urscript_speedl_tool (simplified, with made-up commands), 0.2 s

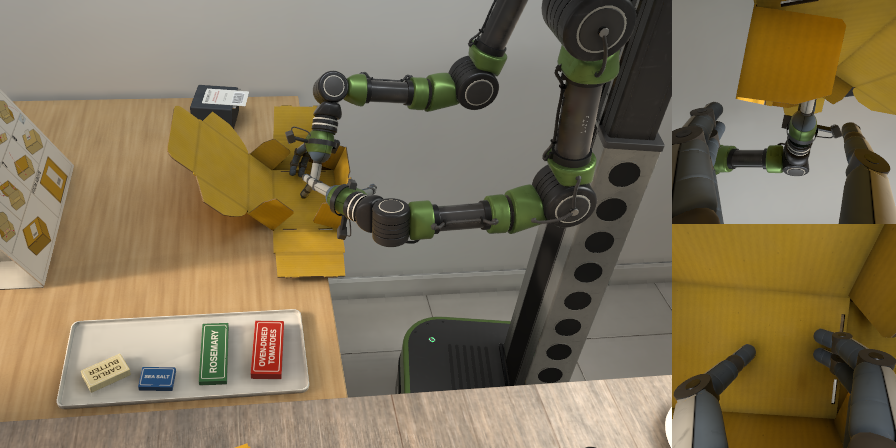R -30 1074 1443, -35 94 -4, -25 -5 97, 64, tips 0 -40 145, 12 40 147, -12 40 146. L 59 988 1316, -12 38 92, -97 -23 -3, 126, tips 0 75 146, 12 -73 146, -12 -74 147. Base. Camera 1096, 3 64 77, 100 -5 0

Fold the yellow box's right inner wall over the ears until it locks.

right: speedl(in_tool([0.000, 0.000, 0.000, 0.00, 0.00, 0.00]), a=5)
right: rq_move(118)
right: set_thumb([0.000, -0.006, 0.005])
right: set_index([0.000, 0.000, 0.000])
right: set_middle([0.000, 0.000, 0.000])
left: speedl(in_tool([0.069, 0.083, -0.153, 0.21, -0.01, -0.12]), a=5)
left: rq_move(0)
left: set_thumb([0.000, 0.000, 0.000])
left: set_index([0.000, 0.000, 0.000])
left: set_middle([0.000, 0.000, 0.000])
set_base([0.000, 0.000, 0.00])
